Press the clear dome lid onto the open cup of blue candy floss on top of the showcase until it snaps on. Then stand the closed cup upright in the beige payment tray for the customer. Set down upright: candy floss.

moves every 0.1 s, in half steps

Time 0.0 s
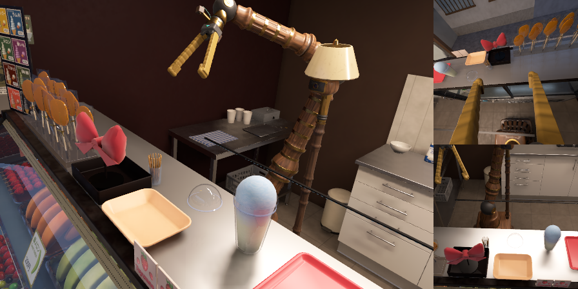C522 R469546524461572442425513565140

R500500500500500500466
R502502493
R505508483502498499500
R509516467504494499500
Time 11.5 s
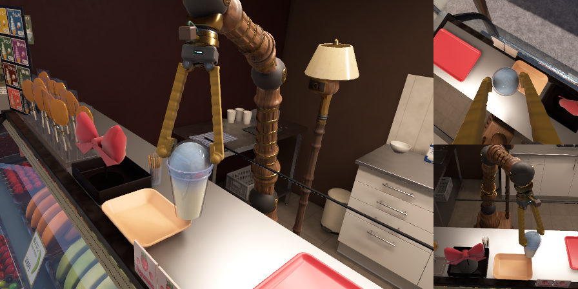C522 R486566390497595469401501513089

R408502521501506502500
R417508518501506502500
R429512516501506502500
R450514510
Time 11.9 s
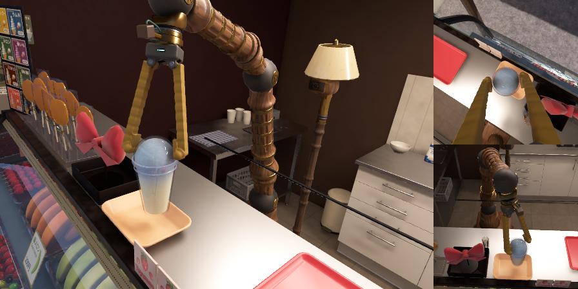C522 R464567395496595470402501518089

R472512506501502502500
R488506502
hold
hold
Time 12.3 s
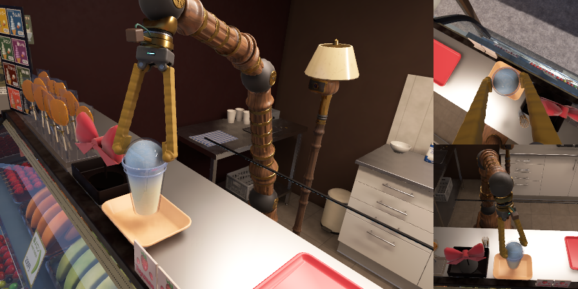C522 R460569396495595470402500519089

hold
R500512500
R500526500
R501532502
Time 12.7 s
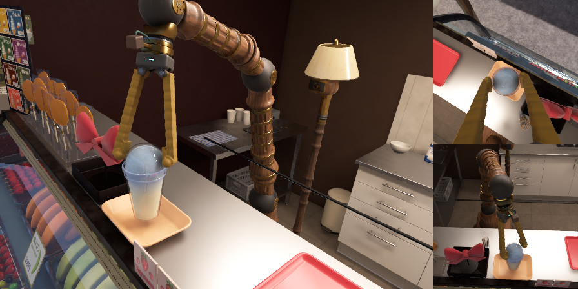C522 R460572396495595470402500519089

R501534502
R502526499
R500516500
R501508502
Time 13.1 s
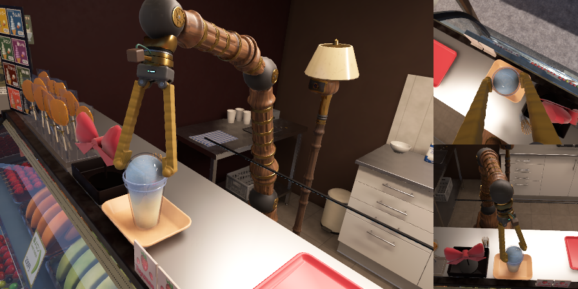C522 R460578396495595470402500519089

hold
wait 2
R499502498500500500525
hold
hold
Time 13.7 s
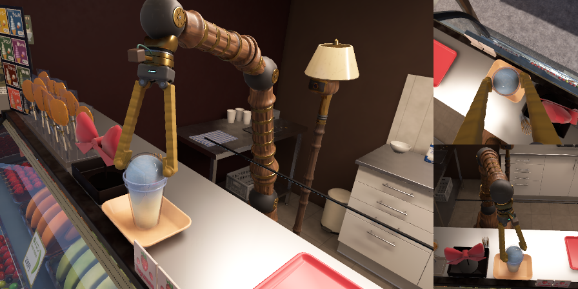C522 R461578396494595470402500519091

hold
hold
hold
hold
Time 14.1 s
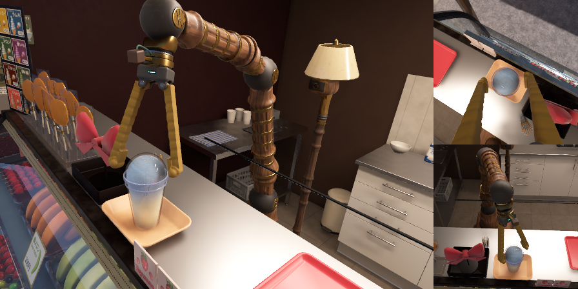C522 R460578396494595470402500519114

hold
R501494502
R501482504
R501462508
R502440516
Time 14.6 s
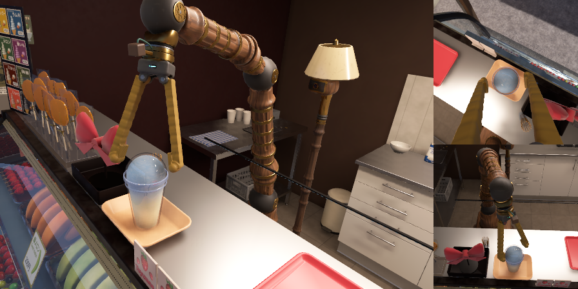C522 R461574397494595470402500519114

R506424528
R508418544
R509422554
R510432556
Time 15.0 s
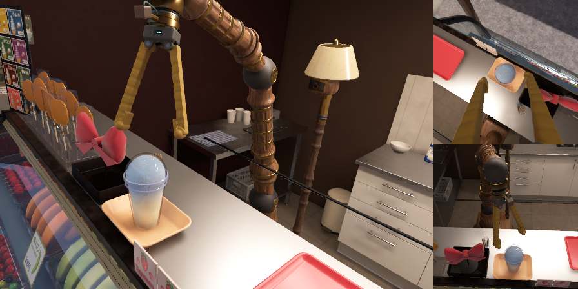C522 R462557406494595469402500519114

R508450546
R507466530
R504482516
R500492506
